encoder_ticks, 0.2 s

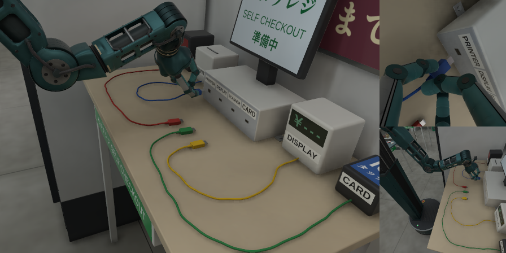R joints 10 24 89 34 -97 59, 621 -31 55, 59 -11 -80, 23 -93 30, 19, tips 0 -16 152, -20 -11 128, -13 8 151. Torso joints 702. Base. Camera 97 -677 426, 53 67 -51, 80 -60 5
2157,2326,3057,2434,945,2720,19,0,-16,152,-20,-11,128,-13,8,151,702,0,0,2048

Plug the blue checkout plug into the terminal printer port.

2164,2344,3026,2444,946,2707,34,0,20,125,-19,-12,128,28,-17,109,702,0,0,2048
